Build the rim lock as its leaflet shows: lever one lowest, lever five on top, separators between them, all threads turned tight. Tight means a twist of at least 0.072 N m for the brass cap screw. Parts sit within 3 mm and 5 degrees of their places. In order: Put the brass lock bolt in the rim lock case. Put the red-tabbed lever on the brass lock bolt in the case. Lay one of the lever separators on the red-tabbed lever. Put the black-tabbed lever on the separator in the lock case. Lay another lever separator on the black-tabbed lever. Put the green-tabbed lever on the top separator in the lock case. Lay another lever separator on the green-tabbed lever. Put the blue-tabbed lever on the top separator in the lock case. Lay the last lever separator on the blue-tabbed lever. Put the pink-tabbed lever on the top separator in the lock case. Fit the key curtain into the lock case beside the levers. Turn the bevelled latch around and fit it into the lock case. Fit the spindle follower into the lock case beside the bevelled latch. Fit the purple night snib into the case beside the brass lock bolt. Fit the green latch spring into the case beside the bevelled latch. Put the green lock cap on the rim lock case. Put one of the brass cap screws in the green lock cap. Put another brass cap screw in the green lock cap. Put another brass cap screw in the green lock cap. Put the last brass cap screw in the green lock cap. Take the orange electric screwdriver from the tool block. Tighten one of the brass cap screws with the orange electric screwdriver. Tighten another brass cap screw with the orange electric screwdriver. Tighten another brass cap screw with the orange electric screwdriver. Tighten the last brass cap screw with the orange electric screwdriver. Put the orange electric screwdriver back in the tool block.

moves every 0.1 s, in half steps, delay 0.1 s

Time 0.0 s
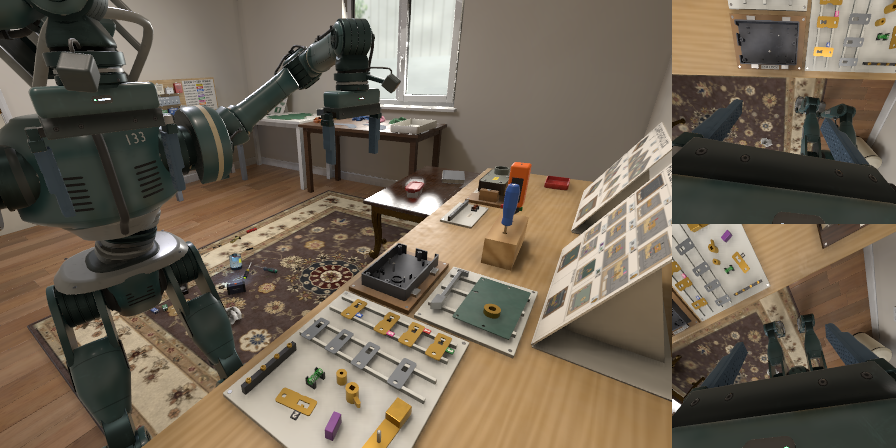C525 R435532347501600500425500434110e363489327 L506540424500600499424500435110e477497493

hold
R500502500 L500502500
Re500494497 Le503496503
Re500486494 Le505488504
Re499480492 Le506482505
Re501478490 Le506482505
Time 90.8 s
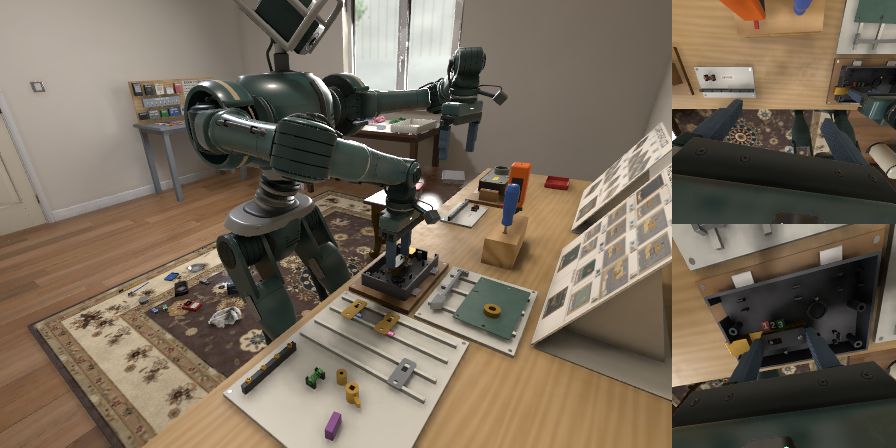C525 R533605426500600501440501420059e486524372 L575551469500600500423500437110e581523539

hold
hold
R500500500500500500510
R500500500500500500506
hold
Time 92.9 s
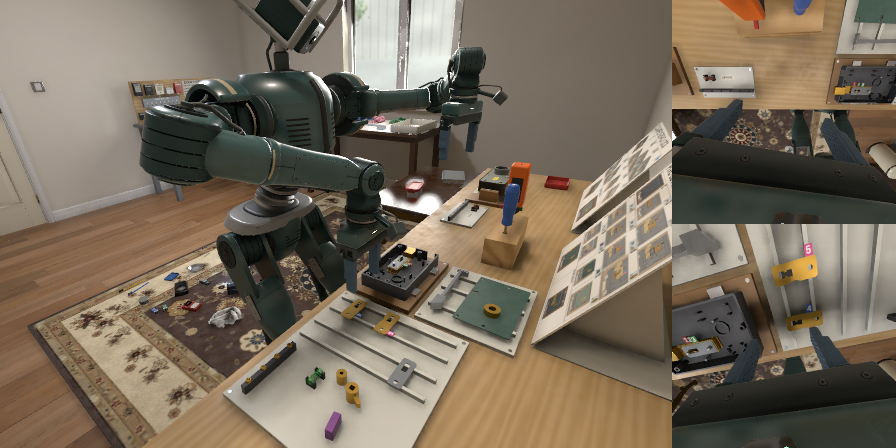C525 R509597393500600500439500421069e450517355 L575551469500600500423500437110e581522540

R478520470e471502496
R489514482
R494508492
R497504497
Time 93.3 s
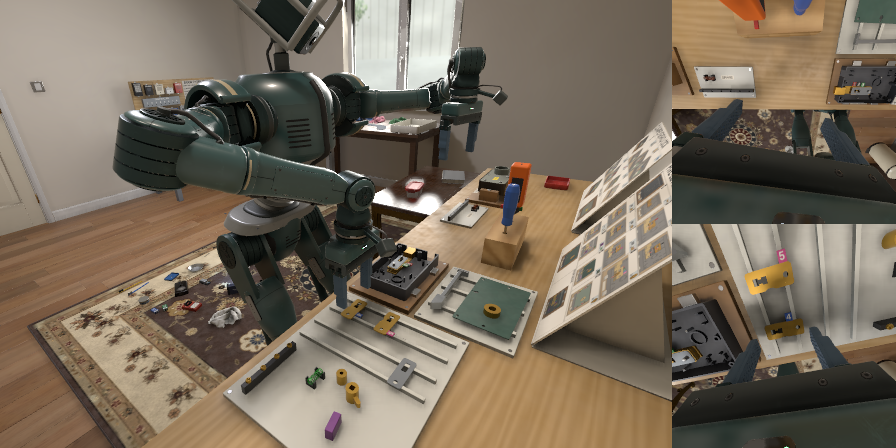C525 R505601387500600500438500421069e443519354 L575551469500600500423500437110e581522539

R498502499
hold
hold
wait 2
R502514501
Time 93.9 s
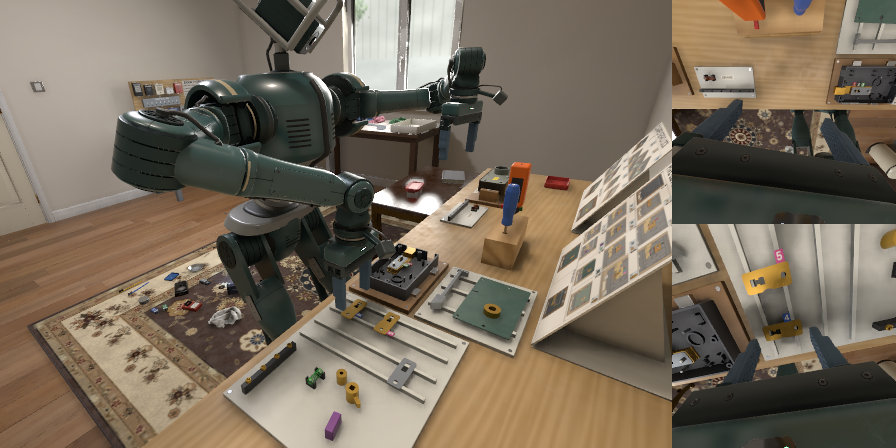C525 R504602387500600500438500422069e443519354 L575551469500600500423500437110e581522539

R502528501
R502534501
R500528500
R500520500
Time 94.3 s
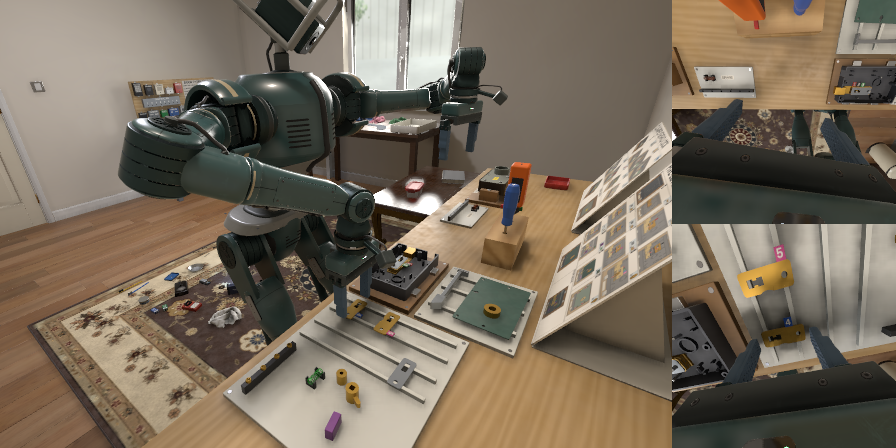C525 R504607387500600500438500422069e444521354 L575551469500600500423500437110e581522539

R500512500
hold
hold
R500500500500500500460
R500500500500500500460
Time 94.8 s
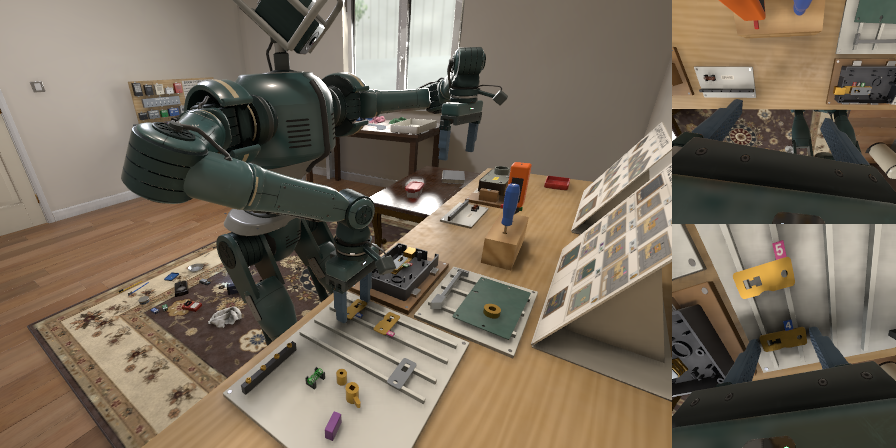C525 R504609387500600500438500422069e445523354 L575551469500600500423500437110e581522539

R500500500500500500460
R500500500500500500460
R500500500500500500490
R500500500500500500490
R500500500500500500490
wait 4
R500490500
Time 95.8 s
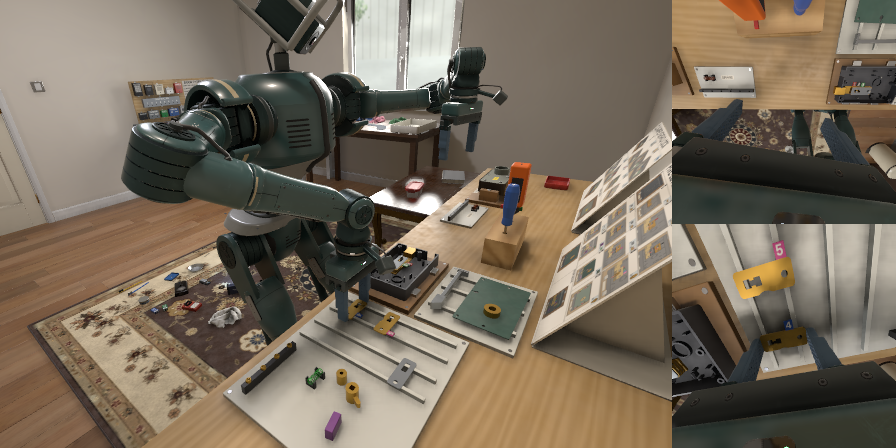C525 R504609387500600500438500422060e445523354 L575551469500600500423500437110e581522539

R500482500
R500474500
R503470505
R520462526
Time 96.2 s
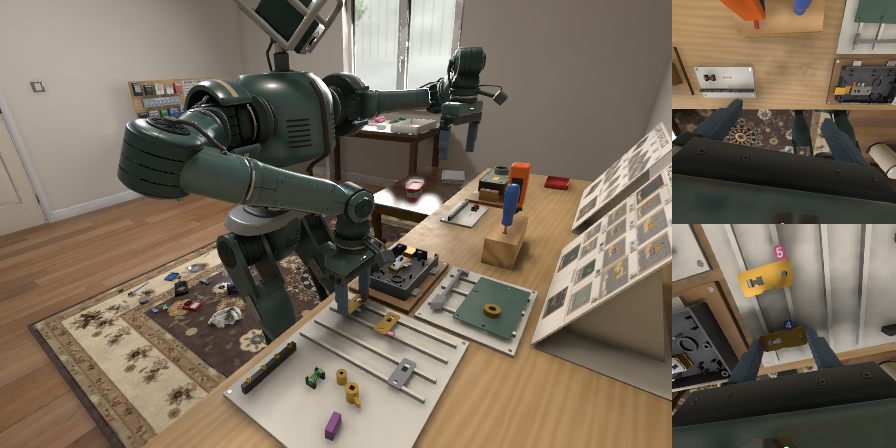C525 R504605387500600500438500422060e444521354 L575551469500600500423500437110e581522539

R537458548
R548470566e576482516
R553488573499498502500
R556498576
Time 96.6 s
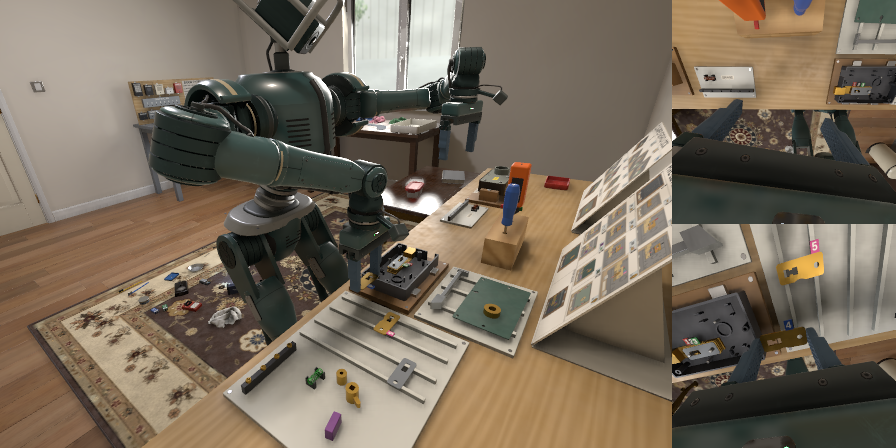C525 R512598398500600500438500422060e453518355 L575551469500600500423500437110e581522539

R556500576503498500500
R556500576
R553502576501498498500
R548506566
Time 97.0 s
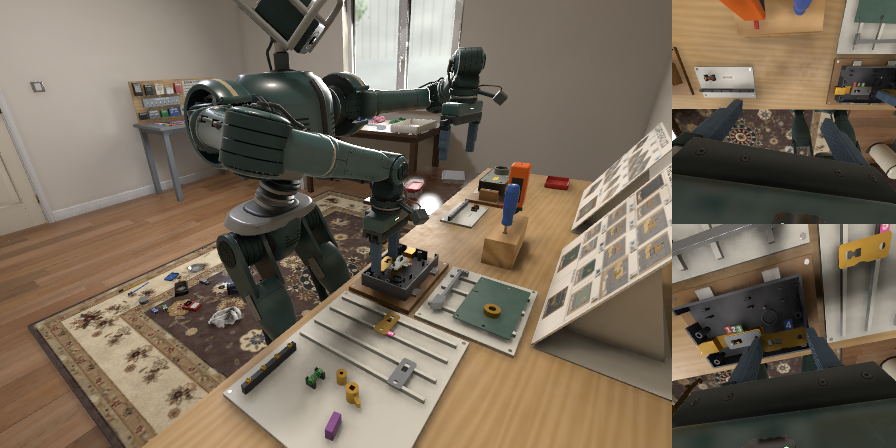C525 R524598414499600501439500421060e472519362 L575551469500600500423500437110e581522539

R541510554
R528512538e539508529
R517512526e526502522
R509510514500500500500
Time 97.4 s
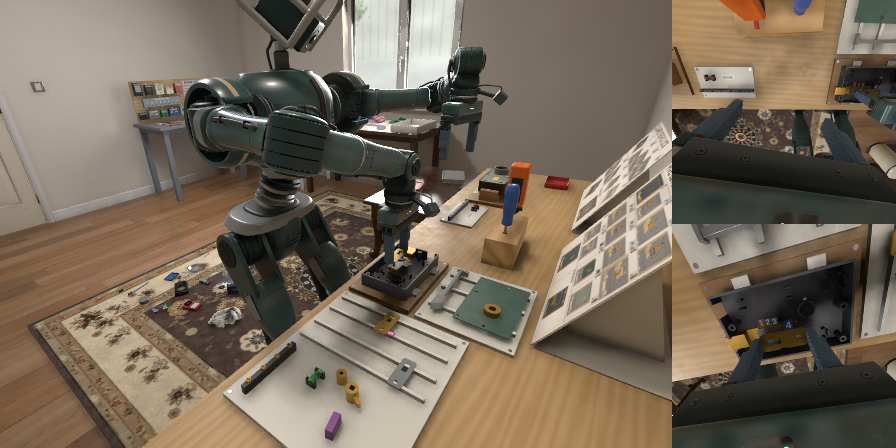C525 R532600425500600501440500420060e484521370 L575551469500600500423500437110e581522540

R505504507
R504496501
hold
hold
